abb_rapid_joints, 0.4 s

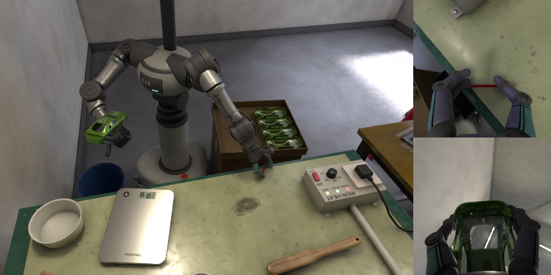R joints 68 11 72 82 111 -89 34, 423 15 813, 70 18 69, -25 97 0, 64, tips 0 -38 96, 8 37 97, -8 38 97. L joints 138 15 -57 101 2 -18 127, 215 542 773, -8 57 -82, 99 -2 -12, 31, tips 0 21 96, 8 -21 97, -8 -21 96. Torso joints 104. Camera 819 663 1491, -62 -35 -70, -52 85 3
T_ROB_R: MoveAbsJ [68.3,11.3,72.4,82.4,110.7,-88.9,34.4], vmax, fine, tool0;
T_ROB_R: g_MoveTo 64.1;
T_ROB_R: Set_thumb [0.0,-37.7,96.2];
T_ROB_R: Set_index [7.6,36.8,96.9];
T_ROB_R: Set_middle [-7.6,38.5,96.8];
T_ROB_L: MoveAbsJ [137.8,15.4,-56.7,100.7,1.7,-18.4,127.3], vmax, fine, tool0;
T_ROB_L: g_MoveTo 30.7;
T_ROB_L: Set_thumb [0.0,21.3,95.9];
T_ROB_L: Set_index [7.6,-20.7,96.7];
T_ROB_L: Set_middle [-7.6,-20.6,96.4];
Set_torso [104.4];

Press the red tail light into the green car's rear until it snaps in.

T_ROB_R: MoveAbsJ [68.4,11.4,72.4,82.7,110.9,-88.8,34.2], vmax, fine, tool0;
T_ROB_R: g_MoveTo 49.1;
T_ROB_R: Set_thumb [0.0,0.2,88.1];
T_ROB_R: Set_index [7.6,9.6,93.1];
T_ROB_R: Set_middle [-7.6,5.4,93.7];
T_ROB_L: MoveAbsJ [132.3,13.0,-58.3,96.9,6.5,-26.2,134.8], vmax, fine, tool0;
T_ROB_L: g_MoveTo 30.8;
T_ROB_L: Set_thumb [0.0,21.1,95.9];
T_ROB_L: Set_index [7.6,-20.9,96.7];
T_ROB_L: Set_middle [-7.6,-20.9,96.5];
